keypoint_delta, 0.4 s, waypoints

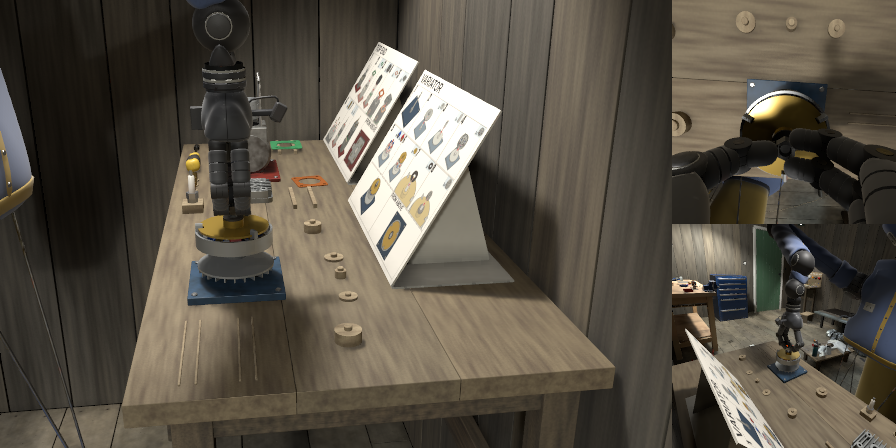R -152 338 1004, 1 100 0, 14 0 -99, 7, tips 0 -17 158, 15 14 160, -15 11 159. Base. Camera 456, 0 34 94, 100 0 0

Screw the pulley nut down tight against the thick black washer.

R500500500519500490486501512t500505498i500494498m500496498 B500500500
